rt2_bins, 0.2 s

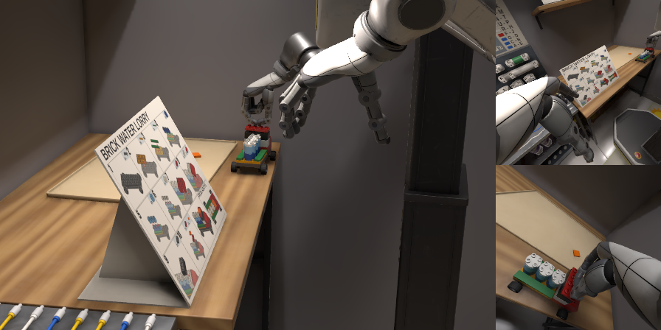R 365 -395 109, 0 0 -100, 100 5 0, 0, tips 19 45 122, 20 56 123, 7 47 76, -11 43 68. L 30 500 345, -7 -33 -94, -98 19 0, 104, tips 9 10 133, 25 -112 135, 6 -113 135, -11 -113 131. Base. Camera -87 1430 578, 24 -92 -30, -97 -26 2

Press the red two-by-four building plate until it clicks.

0 128 128 127 128 128 128 255 128 128 128 128 129 128 128 128 126 128 128 127 128 128 128 128 128 128 0 128 128 128 128 128 128 128 128 128 128 128 128 128 128 128
